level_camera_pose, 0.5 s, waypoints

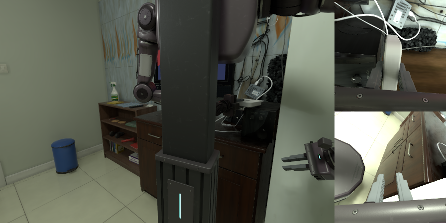R 440 334 549, -57 50 65, 30 -61 73, 22. L 406 162 885, 86 0 51, 0 -100 0, 27. Base. Camera 1145, 0 22 98, 100 2 0
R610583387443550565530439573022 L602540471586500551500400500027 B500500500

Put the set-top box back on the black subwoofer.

R610583387444550566531439573022 L614542466573499568500400499000
